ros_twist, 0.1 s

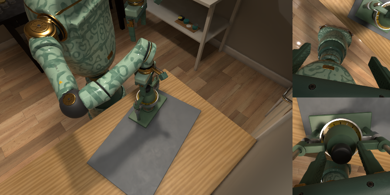R 440 -189 189, 0 -1 -100, -6 -100 1, 60. L 348 -20 349, 0 0 -100, 0 -100 0, 110. Base. Camera 633 -632 826, -23 51 -83, 94 34 -5

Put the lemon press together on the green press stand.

right_twist: {linear: {x: -0.009, y: -0.001, z: 0.160}, angular: {x: 0.00, y: 0.00, z: 0.00}}
right_gripper: {position: 0.060}
left_twist: {linear: {x: 0.000, y: 0.000, z: 0.000}, angular: {x: 0.00, y: 0.00, z: 0.00}}
left_gripper: {position: 0.110}
cmd_vel: {linear: {x: 0.000, y: 0.000}, angular: {z: 0.00}}
